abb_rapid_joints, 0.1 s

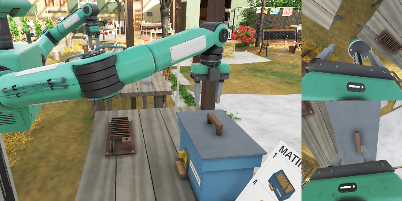R joints 105 34 -94 57 -82 101 -61, 746 -327 302, 0 -1 -100, 100 -9 0, 59. L joints 164 81 -129 116 115 -116 57, 382 461 381, 0 0 -100, 34 -94 0, 110. Torso joints 610. Base. Camera 410 -1004 576, 20 92 -35, 98 -21 -1
T_ROB_R: MoveAbsJ [105.3,33.7,-93.6,57.1,-82.3,101.2,-61.2], vmax, fine, tool0;
T_ROB_R: g_MoveTo 58.5;
T_ROB_L: MoveAbsJ [164.0,81.3,-129.2,115.9,114.9,-116.1,57.0], vmax, fine, tool0;
T_ROB_L: g_MoveTo 110.0;
Set_torso [610.3];
Set_base [0.0,0.0,0.0];

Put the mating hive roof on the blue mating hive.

T_ROB_R: MoveAbsJ [108.2,35.2,-92.2,62.0,-80.4,104.7,-57.2], vmax, fine, tool0;
T_ROB_R: g_MoveTo 72.7;
T_ROB_L: MoveAbsJ [164.0,81.2,-129.2,115.8,114.9,-116.0,56.9], vmax, fine, tool0;
